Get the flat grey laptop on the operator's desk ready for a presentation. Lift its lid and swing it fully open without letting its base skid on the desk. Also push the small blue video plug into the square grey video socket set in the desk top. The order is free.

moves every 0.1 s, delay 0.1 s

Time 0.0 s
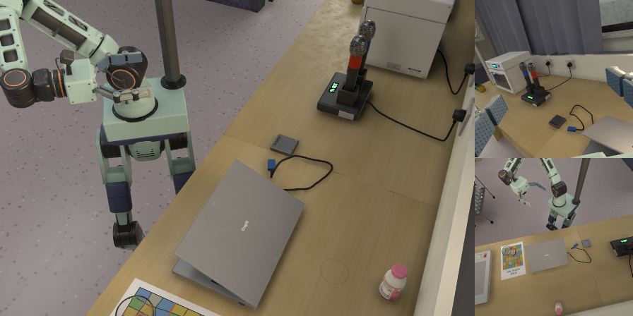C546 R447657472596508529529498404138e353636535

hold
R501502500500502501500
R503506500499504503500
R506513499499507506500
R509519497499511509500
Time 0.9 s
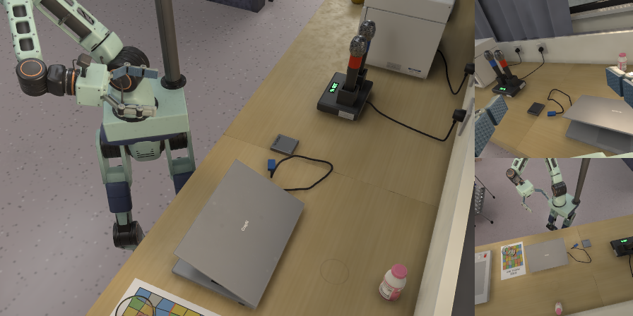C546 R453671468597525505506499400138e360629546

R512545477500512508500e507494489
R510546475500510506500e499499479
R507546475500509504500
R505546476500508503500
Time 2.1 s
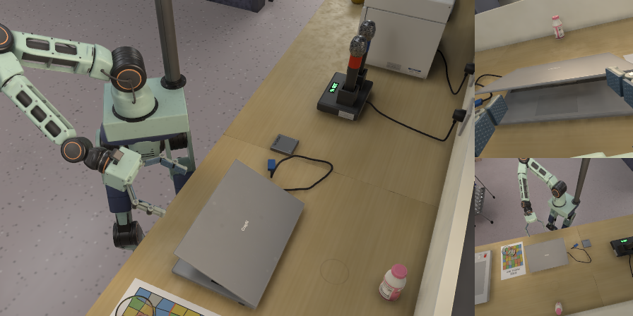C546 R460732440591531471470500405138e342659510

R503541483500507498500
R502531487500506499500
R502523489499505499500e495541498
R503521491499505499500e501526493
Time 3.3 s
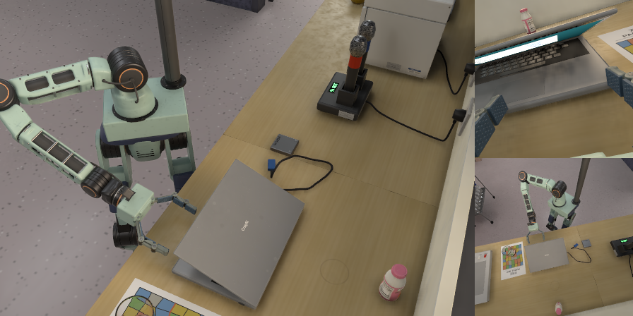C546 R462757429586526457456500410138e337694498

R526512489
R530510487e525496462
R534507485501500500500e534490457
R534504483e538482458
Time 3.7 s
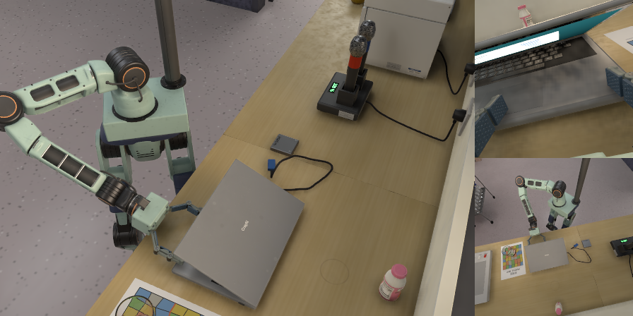C546 R474762423587526457456500410138e345695484

R529504487e539483464
R525505490e533485472
R517505493e525491481
R512506496e517496488
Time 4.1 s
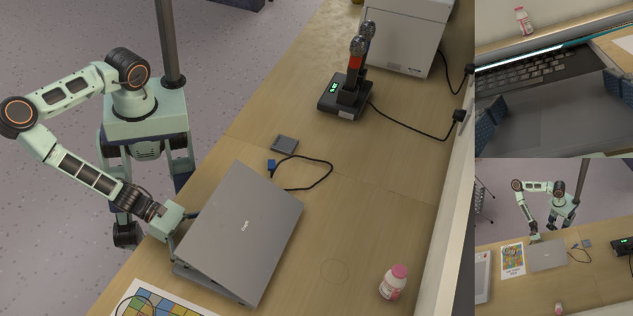C546 R485762417586525457455499411138e360688469

R507507498504500499500e508501494
R505508499506500498500
R504507500510501496500
R504505500515501494500e500501499
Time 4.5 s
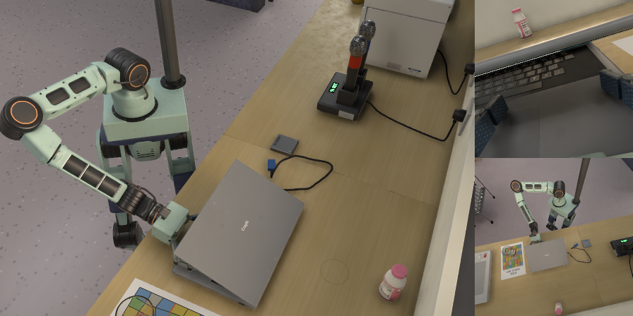C546 R487761416586524455454501411138e365686466

R504502499519502493500e504496498
R505501499521503492500e498501501
R504500499523503490500e492510504
R504500499523502489500e493508503
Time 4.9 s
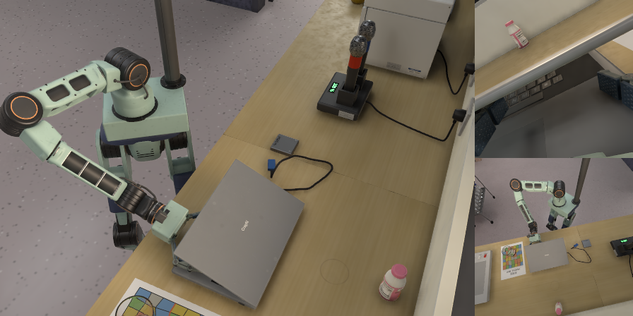C546 R487758413585525455449522417137e366682466

R504499498523503489500e498504501
R504499497524505488500e495507502
R504501497523505489500e496509501
R501502498520504490500e496509501
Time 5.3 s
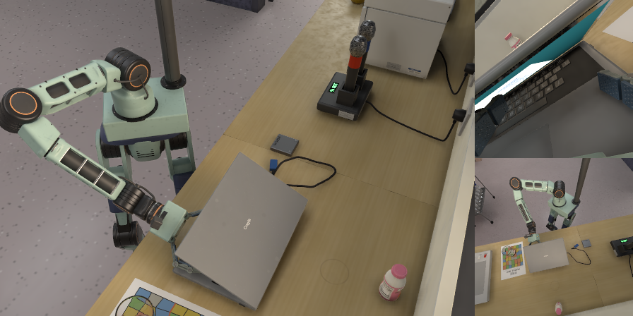C546 R487755411586526456449542425137e366680467

R501504500516503492500
R502505502512502494490
R502502506505500497490
R503499509499499500490
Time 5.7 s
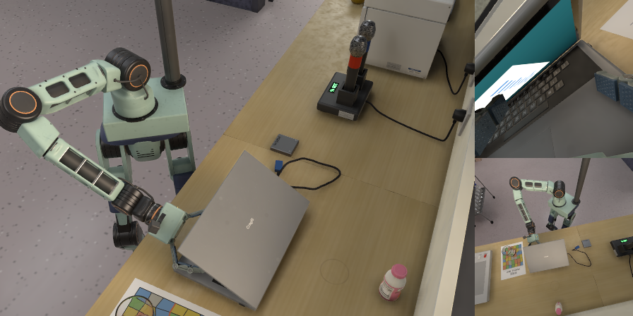C546 R487754410586526457450547428135e366679467

R504497507500500499490
R502497502503500498460
R500499500504501498460
R500499499503501498460
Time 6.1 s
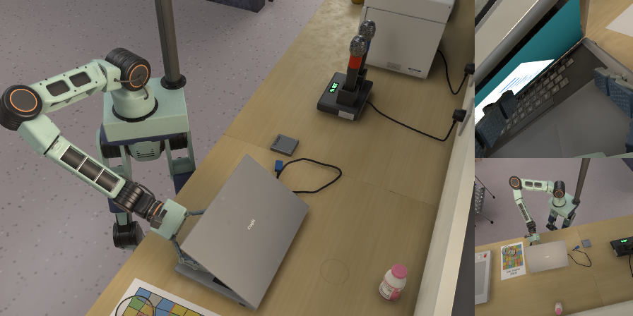C546 R488754413587526458450544425114e366677467

R501500500502500499460
R499500500501500500460
R500500500501500500460
R500500500500500500460
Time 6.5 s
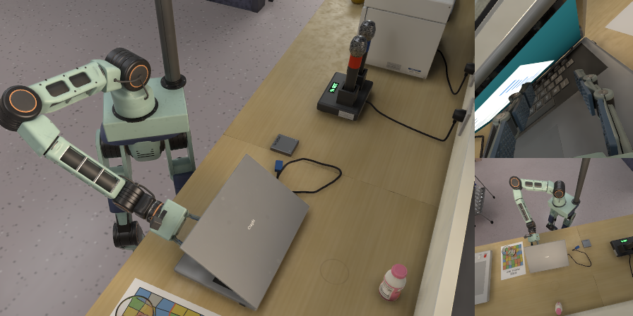C546 R488754413587526458450546426056e366678467

R500501500500500500460
R500501501500500500472
hold
hold
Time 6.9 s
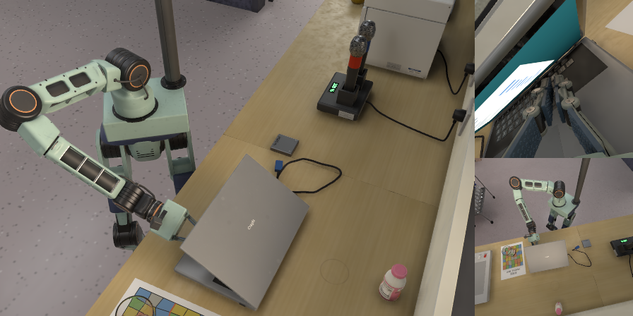C546 R488754413587526458450546426003e366678467

R500499499504503498500
R501499498508505496500
R503500497511505494500
R504501497513505493500
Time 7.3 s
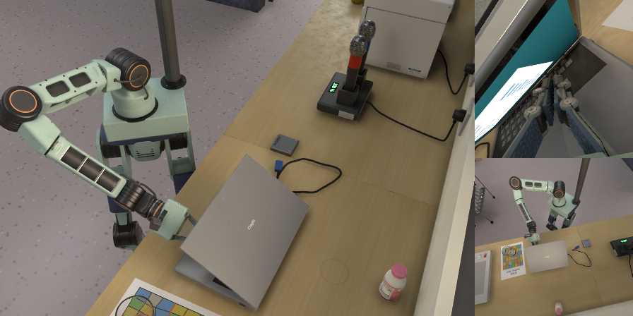C546 R488753412586526456449553433003e366678467

R504502496514505493500
R504502496514504493500e503505497
R505503495514504493500e507502495
R507503495514504493500e506505495
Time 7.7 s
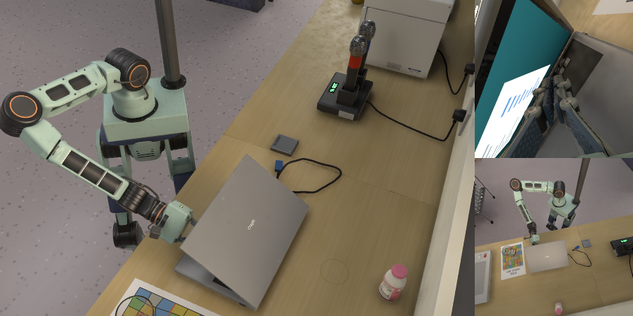C546 R490754411586526455452571449003e366682466

R508504494514504492500e506506494
R509504493514504492500e511504492
R510506493514504493500e509507493
R510506493514504493500e509508493
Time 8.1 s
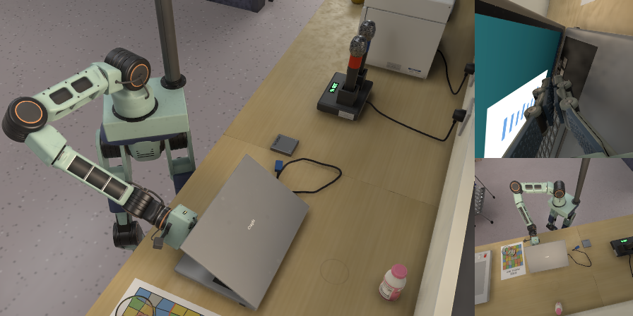C546 R494756408586525455459585469003e369684464

R510505492514504493500e510504493
R511506491514504493500e513502492
R510506492514504493500e514502492
R510505493514504492500e509506494
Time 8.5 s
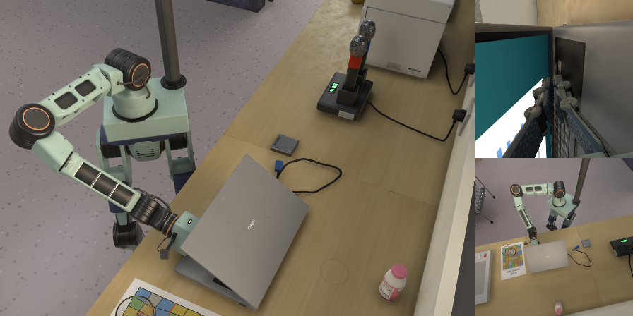C546 R499759404586525455467594490003e373687460

R509504493514504492500e508506495
R508505494513504493500e509504495
R507504494508503495500e509505495
R505504497503501498521
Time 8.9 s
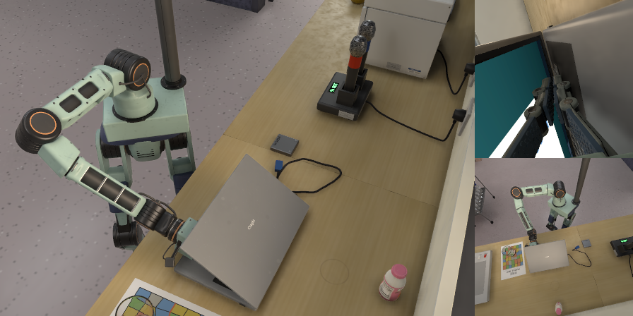C546 R502760401586525455478597510002e377688458

R504506498500500500500
R503506499500500501539
R502507499501500502500
R503508499501499503540
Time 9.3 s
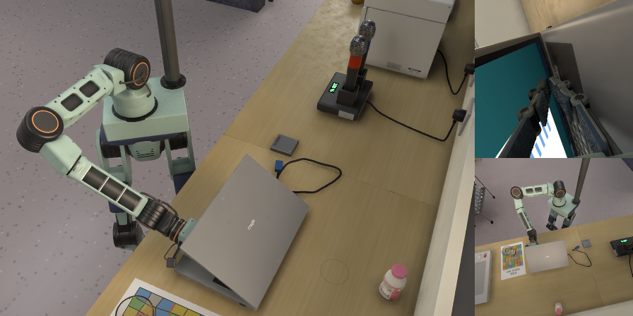C546 R503759401585526455477596512019e380687457

R504509498502499504500
R506510498503499506540
R507510497504499507540
R508512497504499506540
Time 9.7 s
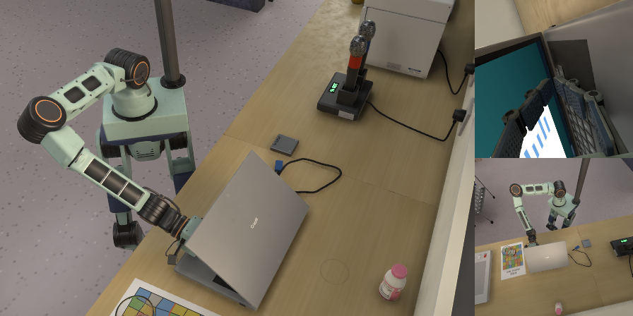C546 R504757400583535456469594516043e383679457

R508514497503499505537
R507516498503499504540
R507519498503499504531
R505522499503499504500
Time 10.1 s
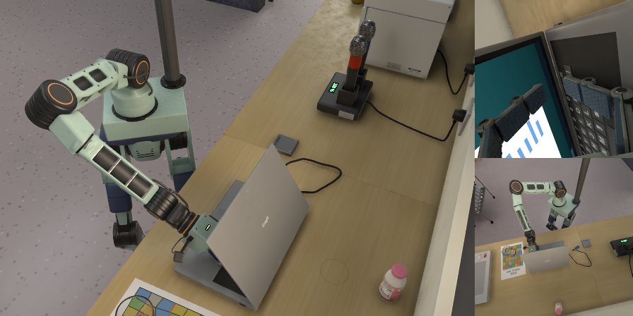C546 R508755398578547458459588522084e392668457

R501524502502499502500
hold
hold
R502522501502499502515
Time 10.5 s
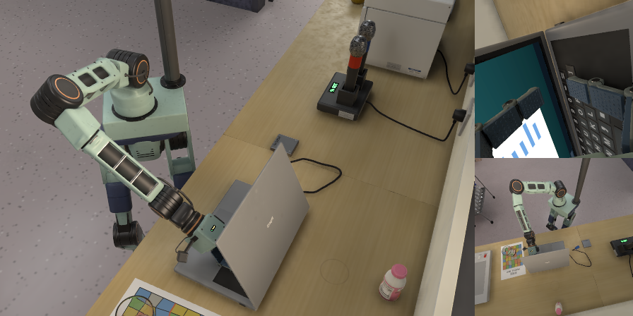C546 R509755397576551459455586524095e397664457

R505522500503499505526
R507523498504499506500
R506524499503499506519
R504525500503499505500
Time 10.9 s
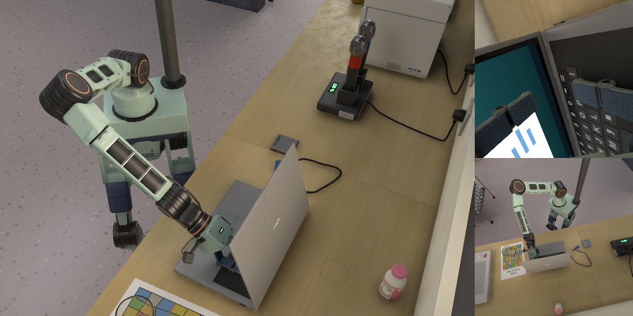C546 R512756396571560462447580528119e403661457

R503524501502499504500
R502526501503499505500
R502528501504499506500
R501526501
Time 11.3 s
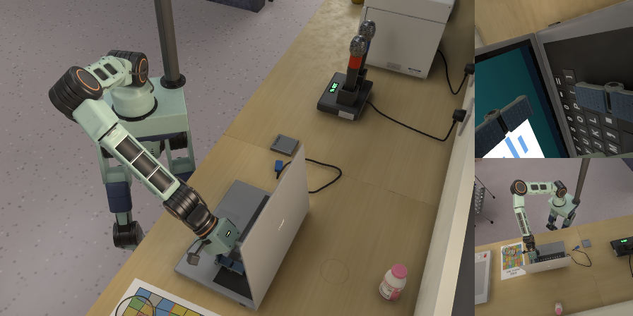C546 R513759395565567465440574531126e409659457

R501523501501500501500
hold
hold
R501516501499499496500
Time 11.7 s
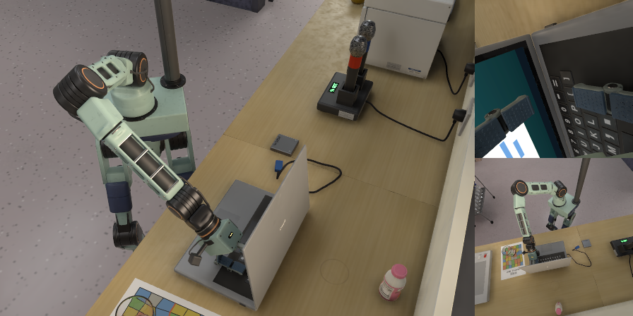C546 R513760395563570466438572532125e412658458

R500510502497499492500
R499501502494500487500
R498491502491500481500
R496485503489500478500
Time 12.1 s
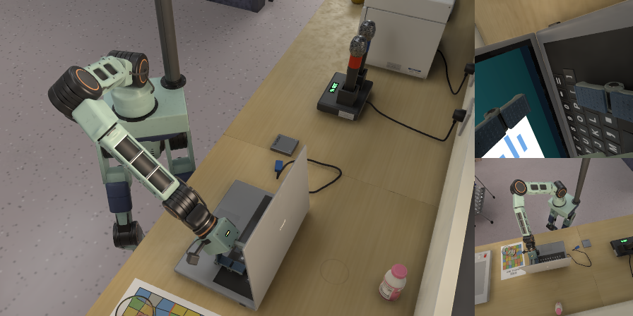C546 R512757395568563464444577529127e409658458

R494481503489500478500
R494479503489500479500e455538497
R494477502489500479500e460542498
R496478501490500480500
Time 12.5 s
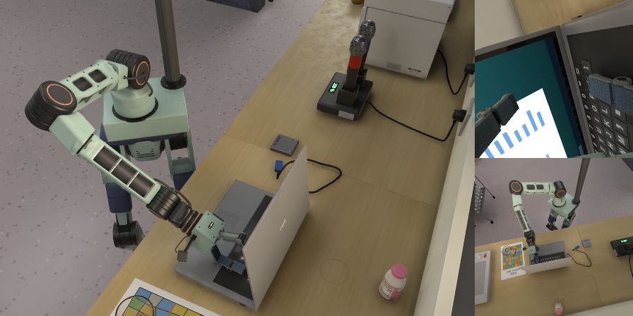C546 R510749397582538457467593517134e392668457

R498479500490500481500
R499481500490500482500e482539499
R499484500491500482500e495530497
R503488498492500484500e506523494
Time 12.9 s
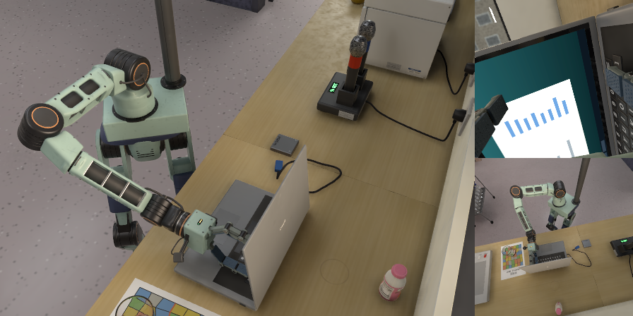C546 R509741397588509454492600504138e381684457

R507493497494500487500e514518492
R509497495496500491500e514514493
R508502496497500495500
R505507497499501499500
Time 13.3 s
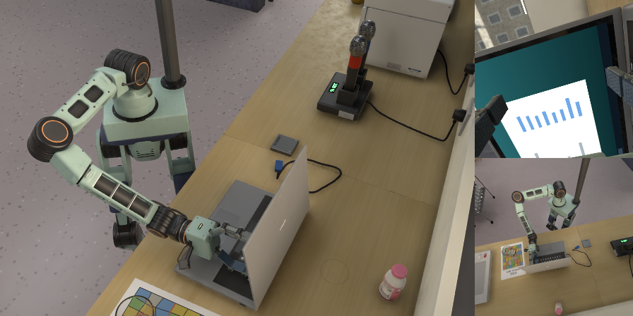C546 R512738396588490454509599495138e385692454

R503512499501501502500
R504512498503500505500e507492498
R507514497505500508500
R510519496506500512500
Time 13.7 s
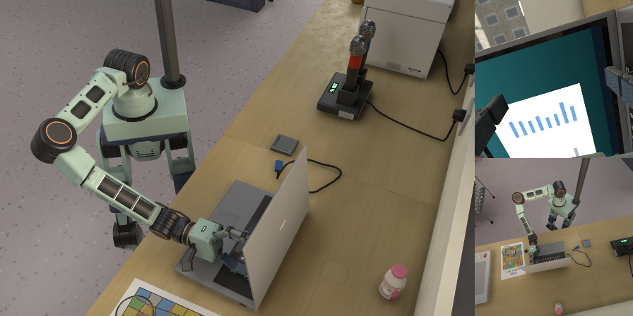C546 R514740395588494454505600497137e387693453

R512524495508499515500
R513529495510499518500
R513532495510499519500
R512535495511499520500
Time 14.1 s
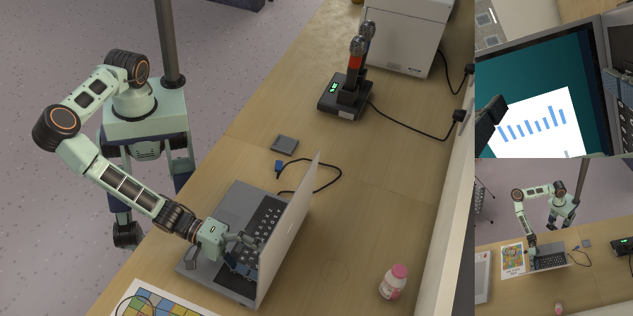C546 R518744393587515454486599507137e392683453

R511537496511499521500
R509539498511499520500
R507539499510499518500
R504536500509499515500
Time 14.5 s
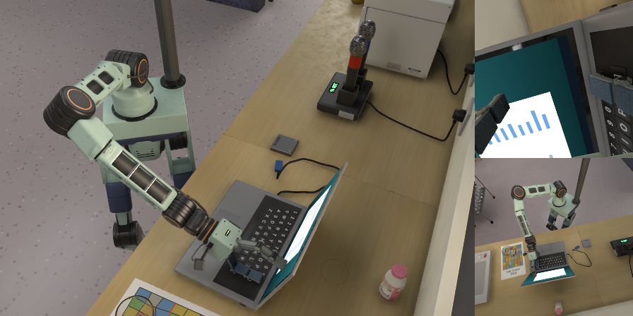C546 R522750390580541457463591519133e404670454

R503533501508499512500
R502531501507499510500
R501531502506499509500
hold
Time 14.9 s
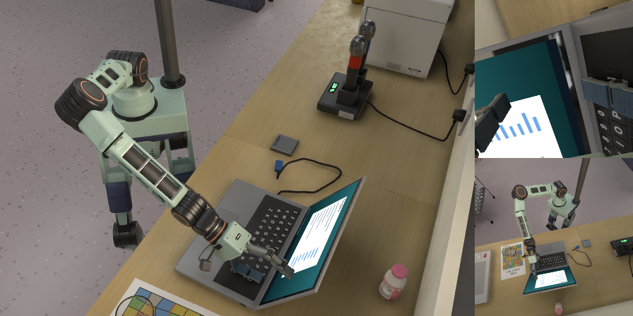C546 R523754390573555460451583525130e412665455

hold
hold
R497519503502499500500
R496512504501499498500
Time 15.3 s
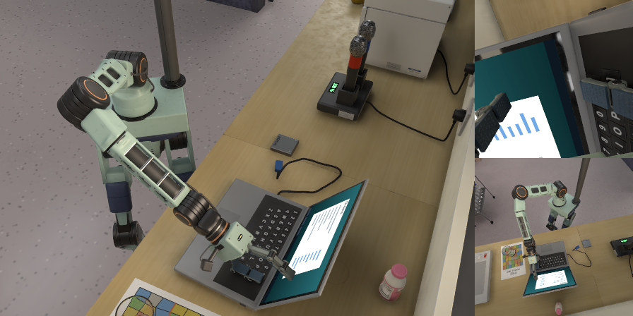C546 R523754390572557461449582526130e413664455

R495505504500500497500
R495497504499500497500
R492490506499500497500
R488484507
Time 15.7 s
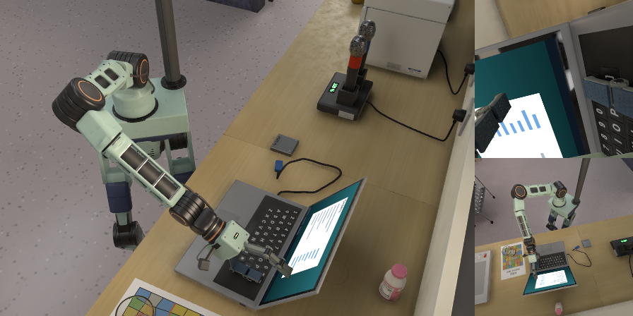C546 R522753391575553460453585524132e409664455

R484476509501500501500
R480470514502499504460
R484473529503498505460
R492480543504497505460
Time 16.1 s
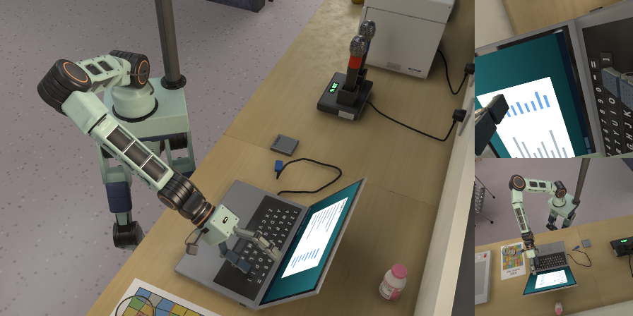C546 R514742396573556461450583526131e402655460

R497484549505496505460
R497484550505496505460
R496484551505496506460
R497483552505496506460
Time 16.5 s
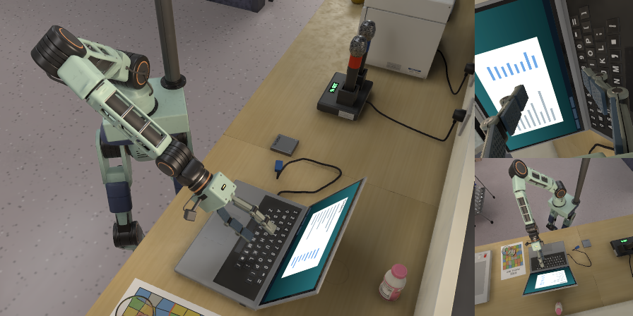C546 R512734417571563469443577529077e401640471

R496483551505496505474
R496484549505496505500
R496484551505496505500
R496484550505496505500e486489520
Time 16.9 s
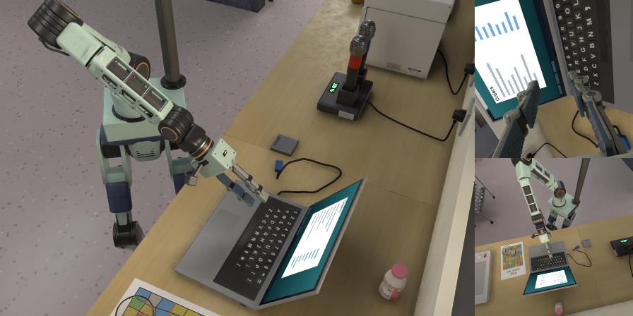C546 R511727439567571476436570531044e399629484

R496483549505496505500e482494516
R496482549505496505500
R496483550505496505500
R496483550505496505500e483500511
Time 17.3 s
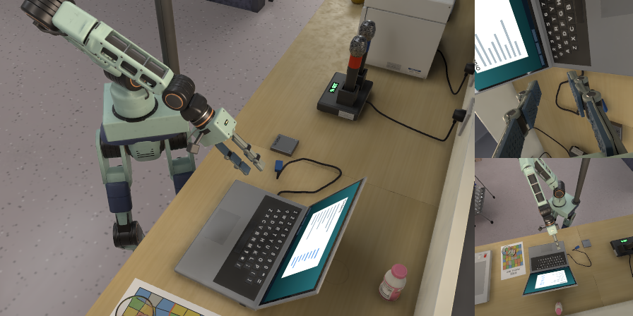C546 R509720460562577484429563532044e393624494

R496484547505496505500e484502506
R496484544505496504500e487501506
R497488536504497503500e491501504
R498491525503498503500e493504497
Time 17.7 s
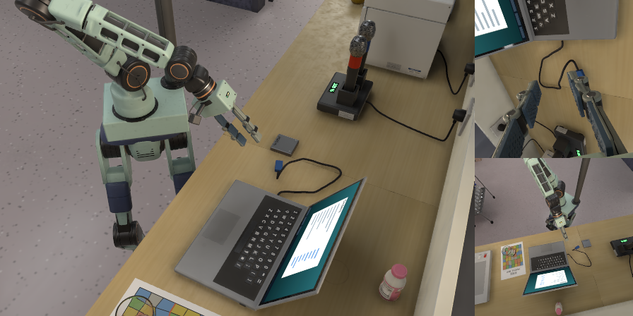C546 R508713480557582492424556533044e388623499

R499495513
hold
R500500501
hold
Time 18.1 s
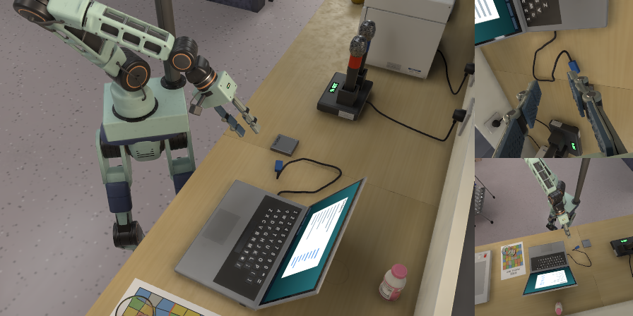C546 R508712485555583494422554533044e386623499

hold
R501500499
R501499498499500499500
R501497495498501498500
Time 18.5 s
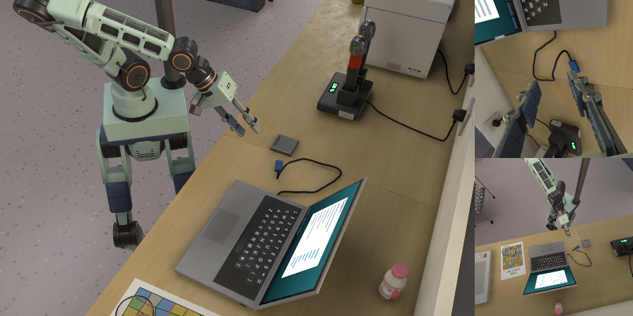C546 R508712484556583495422554533044e386624499

R501495493498502498500
R502493491498503497500
R502491489497504496500
R502490487496505496500
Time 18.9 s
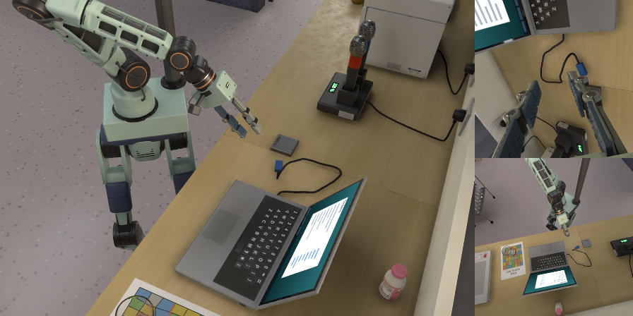C546 R508709481559580490426558533044e386623501

R502489485496505495500
R503487483495505494500
R502485481494506494500
R503484482494506494500
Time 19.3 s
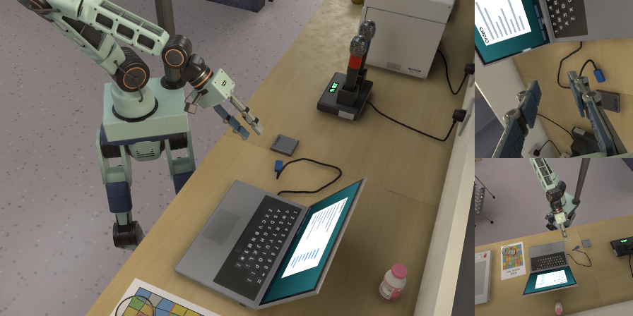C546 R509704474563575480433566534044e385620507

R503484481494506493500
R502484481494506493500
R502483481494506493500
R502484481494505493500
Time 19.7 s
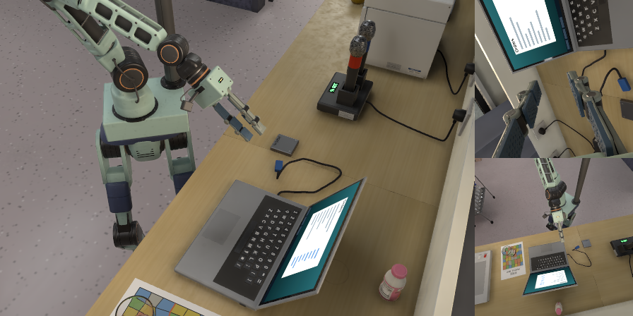C546 R510697466568566468443575534044e386617517

R501485482494504493500
R501487483494504493500
R502490485495504494500
R502493487496503495500
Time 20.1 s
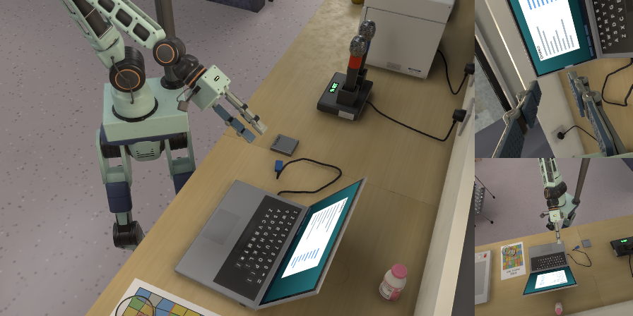C546 R511691458572556458453583530044e391613527

R501495488497502495500e521493517
R501498489498501494500e524494516
R502503491499500495500e526495513
R501507492501500496500e527496509
